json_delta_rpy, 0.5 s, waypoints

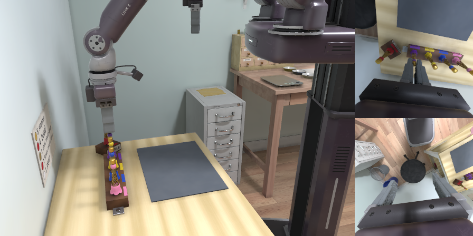R 320 -139 331, 0 0 -100, 0 100 0, 94. L 537 279 118, 0 0 -100, -33 94 0, 11. Base. Camera 285 980 431, 9 -92 -37, -100 -9 -2

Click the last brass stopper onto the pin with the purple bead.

{"right": {"position": {"x": 2.0, "y": 0.8, "z": -0.5}, "rotation": {"roll": 0.0, "pitch": 0.1, "yaw": 0.0}}, "left": {"position": {"x": 0.0, "y": -0.4, "z": -0.8}, "rotation": {"roll": -0.1, "pitch": 0.4, "yaw": 0.0}, "grip": 0.00}, "base": {"forward": -0.3, "left": 0.0, "turn_left": 0.0}}
